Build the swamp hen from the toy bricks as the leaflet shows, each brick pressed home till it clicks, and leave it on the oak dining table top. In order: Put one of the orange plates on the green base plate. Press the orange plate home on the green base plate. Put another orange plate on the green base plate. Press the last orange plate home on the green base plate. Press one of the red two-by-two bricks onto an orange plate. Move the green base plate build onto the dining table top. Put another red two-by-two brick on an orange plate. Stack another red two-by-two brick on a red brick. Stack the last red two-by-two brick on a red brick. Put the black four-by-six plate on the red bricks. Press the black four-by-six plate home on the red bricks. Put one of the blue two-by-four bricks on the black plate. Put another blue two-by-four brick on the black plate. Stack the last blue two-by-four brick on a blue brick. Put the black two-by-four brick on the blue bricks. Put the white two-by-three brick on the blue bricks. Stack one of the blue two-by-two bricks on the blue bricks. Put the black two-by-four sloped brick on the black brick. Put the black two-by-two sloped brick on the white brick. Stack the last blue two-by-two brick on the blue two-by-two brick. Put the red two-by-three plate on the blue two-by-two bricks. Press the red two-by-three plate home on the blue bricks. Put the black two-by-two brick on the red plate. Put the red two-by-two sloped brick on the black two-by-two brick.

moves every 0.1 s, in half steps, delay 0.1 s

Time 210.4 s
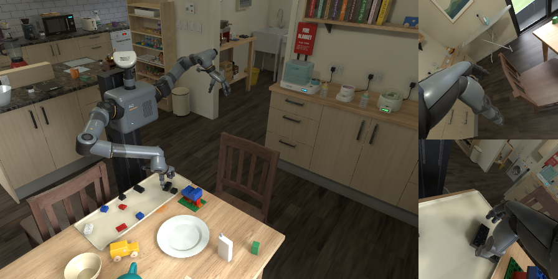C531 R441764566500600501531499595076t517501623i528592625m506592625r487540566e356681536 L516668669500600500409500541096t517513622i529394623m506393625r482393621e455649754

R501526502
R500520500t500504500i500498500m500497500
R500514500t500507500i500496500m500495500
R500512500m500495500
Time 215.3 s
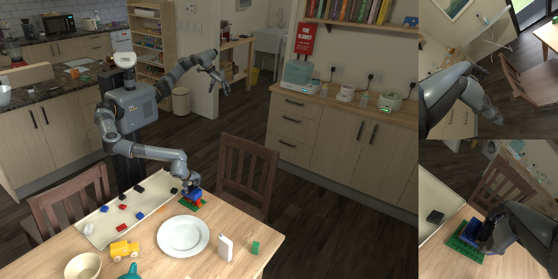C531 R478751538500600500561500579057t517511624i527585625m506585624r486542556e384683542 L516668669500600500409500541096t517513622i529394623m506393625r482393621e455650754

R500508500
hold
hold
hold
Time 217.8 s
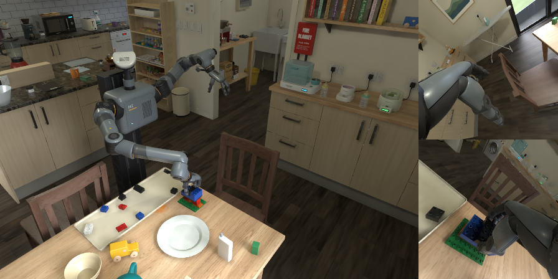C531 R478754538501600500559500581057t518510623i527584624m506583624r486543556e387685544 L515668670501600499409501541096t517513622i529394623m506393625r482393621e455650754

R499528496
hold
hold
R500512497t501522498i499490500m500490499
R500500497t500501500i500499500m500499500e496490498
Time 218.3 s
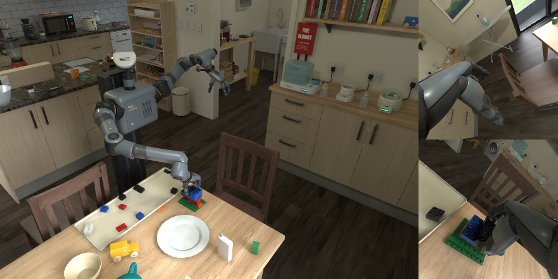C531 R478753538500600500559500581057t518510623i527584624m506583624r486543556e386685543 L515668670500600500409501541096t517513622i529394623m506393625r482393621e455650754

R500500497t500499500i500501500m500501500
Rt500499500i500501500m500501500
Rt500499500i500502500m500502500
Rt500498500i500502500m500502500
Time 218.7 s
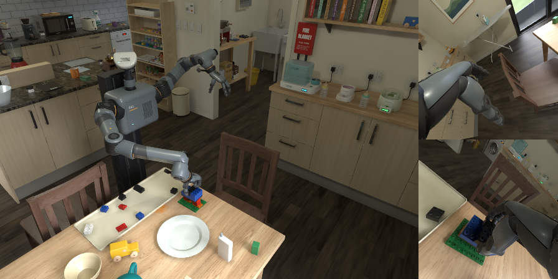C531 R478753537500600500559500581062t518507623i527586624m506585624r486543556e386684543 L516668669500600500409500541096t517513622i529394623m506393625r482393621e455650754

Rt500492499i501508500m500508500r500498504
R500498500t500494500i501506500r500497506
R500482500t499497500i500502500m500504500r500498507
R497462500t499505501i500496500m500496501r500499507
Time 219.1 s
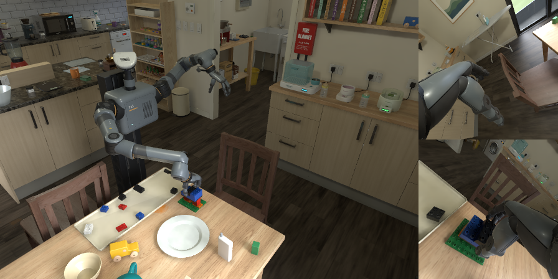C531 R478753537499600500559500581074t517502623i528592625m506592624r487541559e386684543 L516668669500600500409500541096t517513622i529394623m506393625r482393621e455650754

R482444494500504500500t499512500i499490500m500489500
R463438484500506500500t500513500i499488500m500488500
R435458471500512500500t500511500i499489500m500489500e422468471
R411486462501516502500t501504500i500498500m500498500e405474473
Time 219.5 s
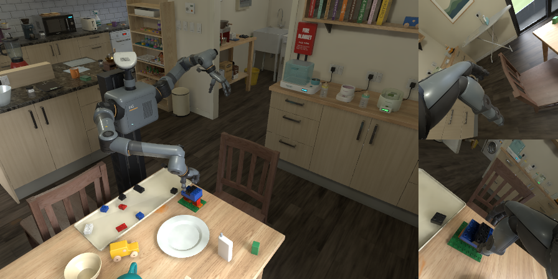C531 R475743535500600500561500579057t516510624i527583625m506583624r487540566e380679540 L516668669500600500409500541096t517513622i529394623m506393625r482393621e455650754

R400502458503518500500t501516498i499492499m500492499r500500498e397480479
R402504457503518500500t500501500i500498500m500498500r500500501e402484488
R402504457500516500500t500508499i499494499m500494499r500500499e407480497
R402508457500516500500t499495501i500501501m500501501r500500501
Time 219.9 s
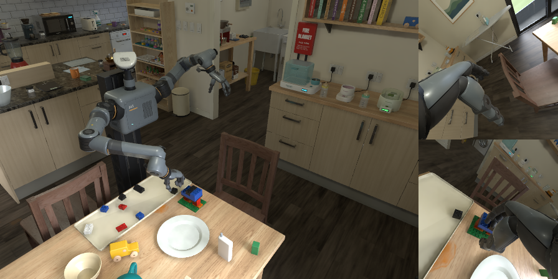C531 R454741527500600501571500571037t517522623i526575624m506576624r487540565e358674535 L516668669500600500409500541096t517513622i529394623m506393625r482393621e455649754

R403512458501518502500
R403516458501522502500r500500501
R402520457500522500500i500501500
R402522457500520500500
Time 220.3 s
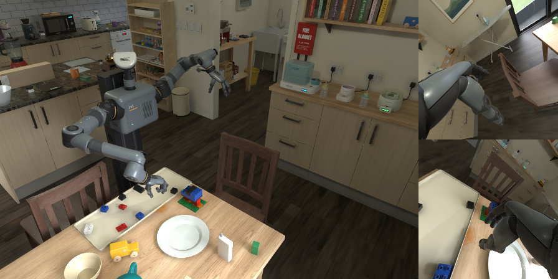C531 R433743518500600501580500560042t516518624i526576625m506576625r487540566e339670537 L516668669500600500409500541096t517513622i529394623m506393625r482393621e455650754

R403522458501518502500
R406522459501518502500
R405522457500518500500
R405522457500518500500
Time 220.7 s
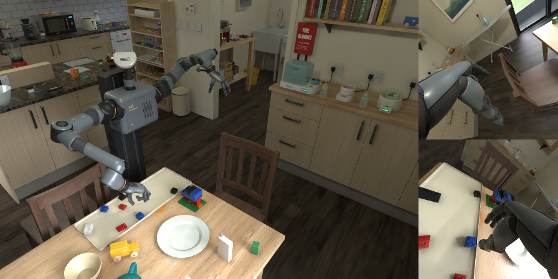C531 R411748508500600501588500548043t516518624i526577625m506576625r487540567e326666542 L516668669500600500409500541096t517513622i529394623m506393625r482393621e455650754

R403522458500518500500
R405522457500518500500
R405522457500518500500
R405522457500520500500
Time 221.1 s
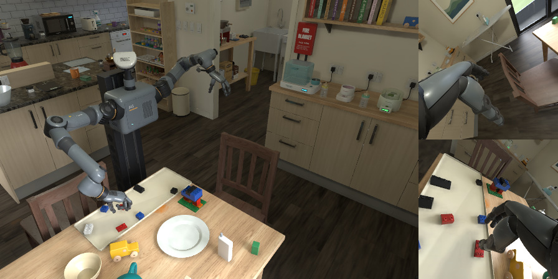C531 R390753499501600500594499535043t516518624i526577625m506576625r487540567e318662546 L516668669500600500409500541096t517513622i529394623m506393625r482393621e455650754

R405522457501520502500
R406522459501518502500
R411522462500516500500
R421520467500514500500
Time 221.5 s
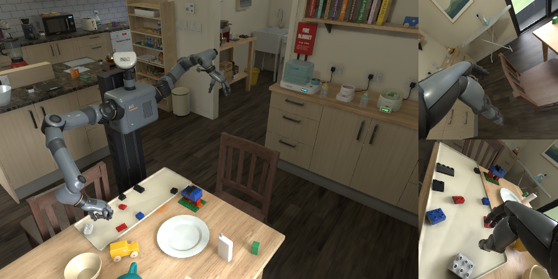C531 R369757490500600501598500521043t516518624i526577625m506576625r487540567e315662548 L516668669500600500409500541096t517513622i529394623m506393625r482393621e455650754

R441514473498512501500
R462508482498508501500
R484504493
hold
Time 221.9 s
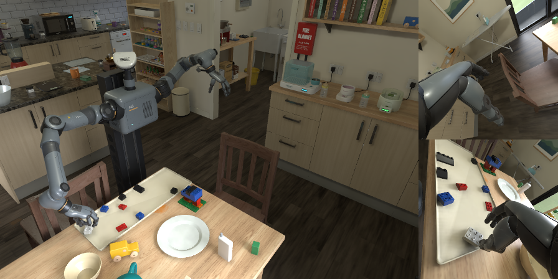C531 R356760484500600500599500513043t516518624i526577625m506576625r487540567e315663548 L516668669500600500409500541096t517513622i529394623m506393625r482393621e455650754

R500500500
hold
R498500501
R494510515
R490522526500502500500
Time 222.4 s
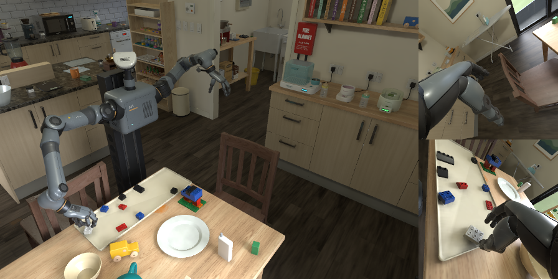C531 R355761484500600500599500512043t516518624i526577625m506576625r487540567e315663548 L516668669500600500409500541096t517513622i529394623m506393625r482393621e455650754

R493528519
R495528507
R500528503
R502522499t500504500i500497500m500497500
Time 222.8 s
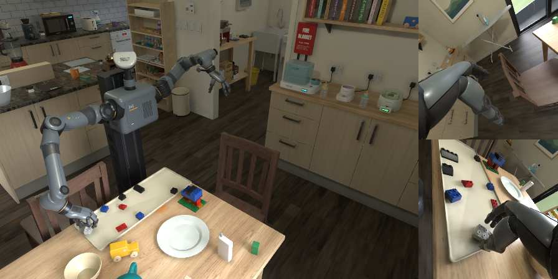C531 R353767488500600500599500512043t516518624i526577625m506576625r487540567e314664548 L516668669500600500409500541096t517513622i529394623m506393625r482393621e455650754

R502516499t500506500i499494500m500495500
R500510500m500495500
Rt500505500i499494500m500495500
Rt500505500i499494500m500495500
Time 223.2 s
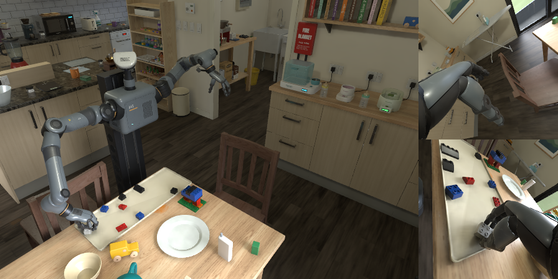C531 R354770488500600500599500512032t516523624i526571625m506572625r487540567e315667547 L516668669500600500409500541096t517513622i529394623m506393625r482393621e455650754

Ri499494500m500494500
Rt501501499i500498499m500499499
Rt502516495i499492497m500493497r500500499
Rt504531489i499486495m500487494r500500497
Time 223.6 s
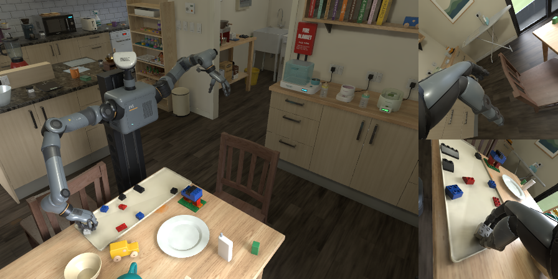C531 R354770488500600500599500512029t516523624i525568625m506569625r487540567e315667547 L516668669500600500409500541096t517513622i529394623m506393625r482393621e455650754

R500496500t505540483i498480493m500482492
R500492500t505538484r500500497
R500482500r500500497
R500472500r500500497
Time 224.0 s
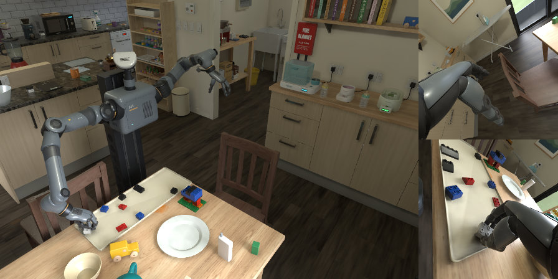C531 R353769488500600500599500512025t516526623i525568624m506568624r487540563e315666548 L516668669500600500409500541096t517513622i529394623m506393625r482393621e455650754

R500462500r500500497
R500462500
R500474500r500500497
hold
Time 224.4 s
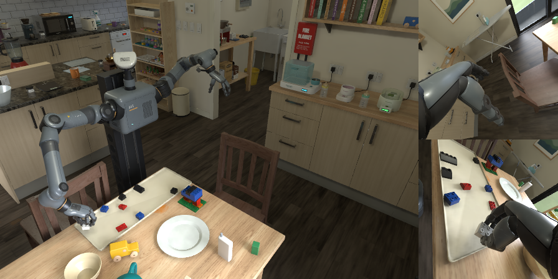C531 R353761488500600500599500512025t516526623i525568624m506568624r487540560e313662549 L516668669500600500409500541096t517513622i529394623m506393625r482393621e455650754

hold
Rr500501499
R503500503
R516496510501498502500
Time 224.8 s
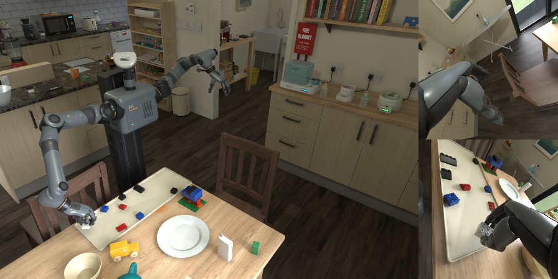C531 R354761488500600500599500512025t516526623i525568624m506568624r487541558e313661550 L516668669500600500409500541096t517513622i529394623m506393625r482393621e455650754

R532490517500494500500r500501499
R554486528500488500500
R572482537500484500500
R587478542500482500500
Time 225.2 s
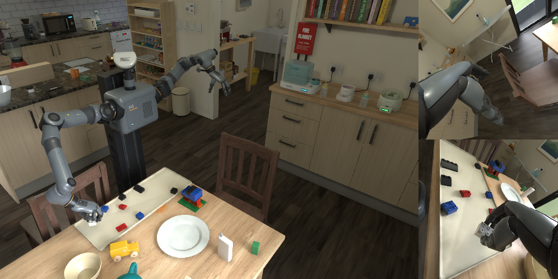C531 R362759492500600500598500518025t516526623i525568624m506568624r487542557e313660550 L516668669500600500409500541096t517513622i529394623m506393625r482393621e455650754

R592476546500482500500
R594478547500482500500
R592478546500482500500
R592476546500482500500
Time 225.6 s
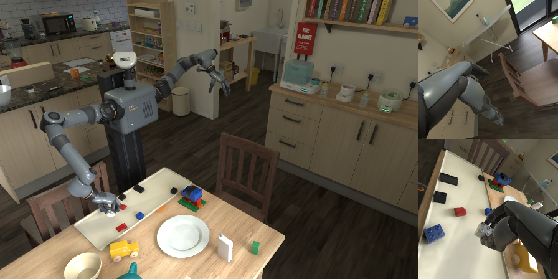C531 R383754502500600500595500531025t516526623i525568624m506568624r487542557e314659550 L516668669500600500409500541096t517513622i529394623m506393625r482393621e455650754

R592476546500482500500
R594476547500482497500
R594478547500482497500e532518479
R592478546500482500500
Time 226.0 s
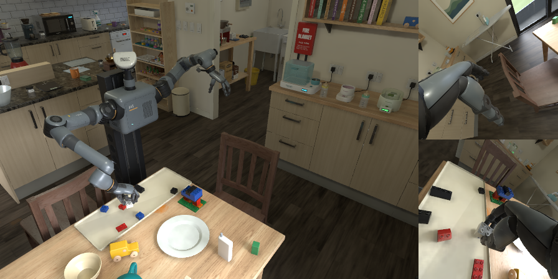C531 R403749512500600500590499544025t516526623i525568624m506568624r487542557e318663546 L516668669500600500409500541096t517513622i529394623m506393625r482393621e455650754

R592476546500480500500
R592478546500480500500
R592480546499480498500
R595482546499480498500
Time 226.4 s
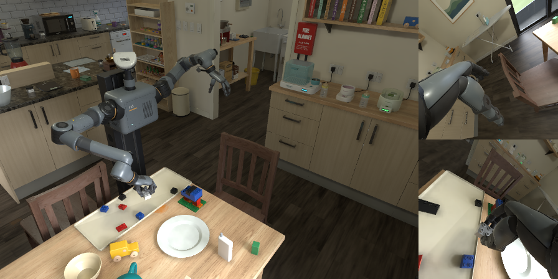C531 R424744522500600500582500557025t516526623i525568624m506568624r487542557e328668541 L516668669500600500409500541096t517513622i529394623m506393625r482393621e455650754

R595484546500482500500
R595488546500482500500e578522482
R594494547499482498500
R596496547499482498500
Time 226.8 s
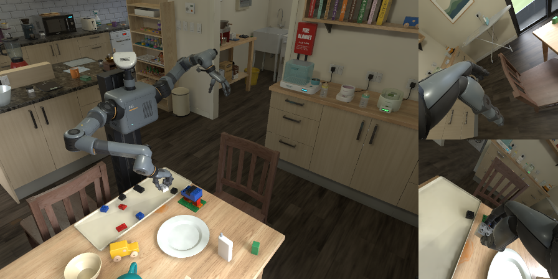C531 R447741533500600500572500569025t516526623i525568624m506568624r487542557e348676536 L516668669500600500409500541096t517513622i529394623m506393625r482393621e455650754

R594498547502484499500
R588500544502484499500
R577504537499484498500
R550512523499488498500e556508511
